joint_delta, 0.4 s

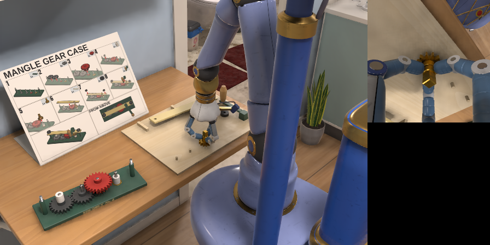R joints 24 19 9 133 -7 28 -117, 374 -89 26, 0 0 -100, -30 95 0, 16, tips 0 -16 132, 15 8 132, -13 7 132. Torso joints 530. Base. Camera -393 658 843, 62 -53 -58, -66 -75 -1

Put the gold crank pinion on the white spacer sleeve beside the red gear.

R507429520486526583489485t500505498i491496496m507496496 B500500500
